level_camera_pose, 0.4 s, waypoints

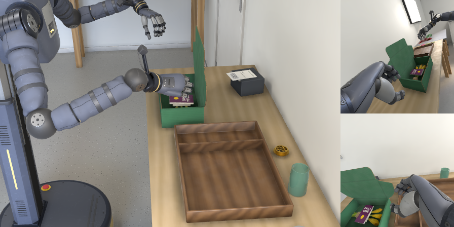R 14 736 1423, 14 61 78, 99 -10 -10, 32, tips 15 23 125, 21 70 125, 4 70 125, -12 71 121, -28 73 109. L -91 766 1966, 16 86 -49, -67 46 59, 34, tips 15 -22 124, 21 -71 126, 4 -71 125, -12 -71 122, -27 -73 109. Base. Camera 1786, -1 51 86, 100 2 0
R504684606514561578599490490032t500500500i500500500m500500500r500500500l500500500 L477691742516586451433546559034t500500500i500500500m500500500r500500500l500500500 B500500500

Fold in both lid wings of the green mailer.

R518683608514561578599489491032m500500499l500501500 L499688739514577437410536525032t500499500i500501500m500501500
